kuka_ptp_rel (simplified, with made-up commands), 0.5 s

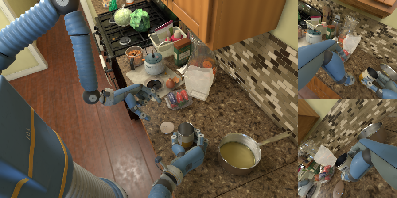R joints 79 38 50 89 -61 38 51, 774 -103 983, 28 91 -31, 96 -29 0, 72, tips 27 24 198, 37 121 200, 7 122 199, -22 120 193. L joints 113 8 27 126 14 73 37, 665 67 1068, 52 -58 -62, -74 -67 0, 66, tips 26 -12 198, 27 -138 200, 11 -70 120, -18 -64 106. Torso joints 449. Camera 525 -594 1914, 13 65 -75, 93 -34 -13

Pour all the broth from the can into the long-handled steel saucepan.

R: GRIP(78.4)
R: SET_thumb({thumb_x -2.4, thumb_y -45.0, thumb_z 8.3})
R: SET_index({index_x 0.6, index_y 29.8, index_z 5.2})
R: SET_middle({middle_x -0.2, middle_y 13.2, middle_z 2.3})
R: SET_ring({ring_x -0.2, ring_y 8.8, ring_z 0.8})
